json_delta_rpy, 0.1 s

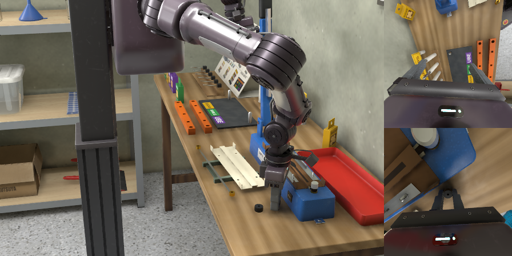R 343 -255 16, 0 0 -100, -50 -87 0, 21. L 412 303 281, 19 -11 -98, -94 27 -22, 110. Base. Camera -105 -1372 726, 18 91 -38, 98 -20 -1

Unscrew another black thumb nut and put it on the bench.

{"right": {"rotation": {"roll": 0.0, "pitch": 0.1, "yaw": -0.1}, "grip": 0.30}}
